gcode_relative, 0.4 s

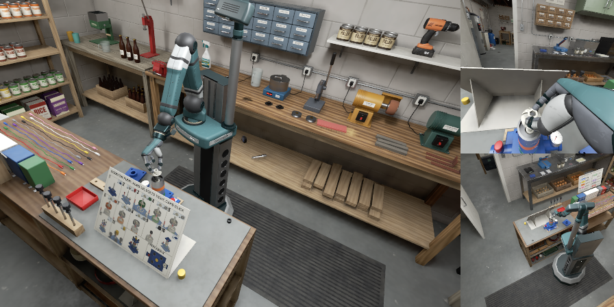R 456 222 240, 11 55 -83, 98 -20 0, 8, tips 16 31 124, 16 62 125, 7 45 62. Base. Camera 857 1003 1008, -60 -52 -61, -70 70 9

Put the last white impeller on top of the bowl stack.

G91 G1 X0.2 Y0.2 Z-33.3 A0.0 B0.0 C0.0 S0.0
